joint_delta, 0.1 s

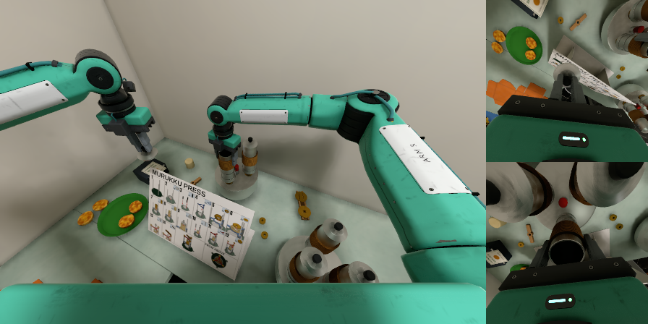R joints 94 8 -99 84 96 -82 106, 583 67 254, -2 0 -100, -52 -86 1, 66. L joints 106 61 -92 116 102 -98 54, 501 300 390, 0 0 -100, -3 -100 0, 16. Torso joints 708. Base. Head 0 47. Camera 136 2 718, 68 0 -73, 0 -100 0

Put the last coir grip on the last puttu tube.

R480498491497481515501499 L500500500501500500500484 B500500500
